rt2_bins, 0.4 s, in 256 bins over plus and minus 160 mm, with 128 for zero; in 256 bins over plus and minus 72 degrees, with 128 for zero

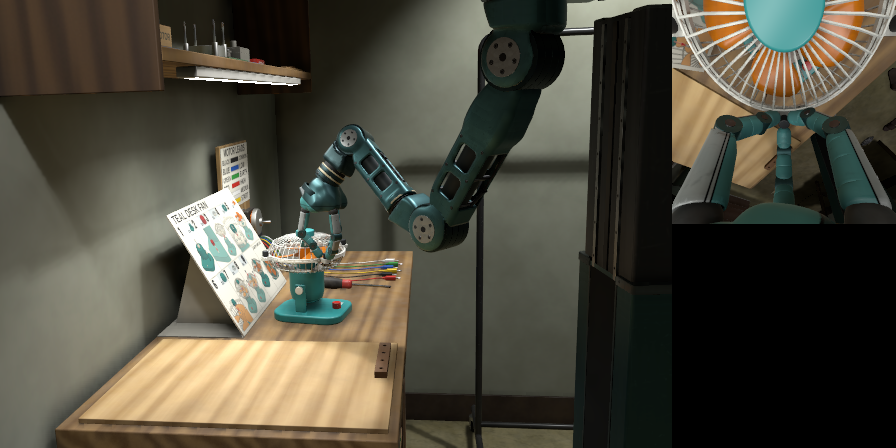R 414 -288 168, 0 0 -100, -100 2 0, 13, tips 0 -14 151, 12 7 152, -14 8 152. Base. Camera 383 1102 495, 1 -98 -19, -100 0 -3

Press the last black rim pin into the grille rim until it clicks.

0 128 128 143 128 127 128 233 128 128 128 128 128 128 128 128 128 128 128 128
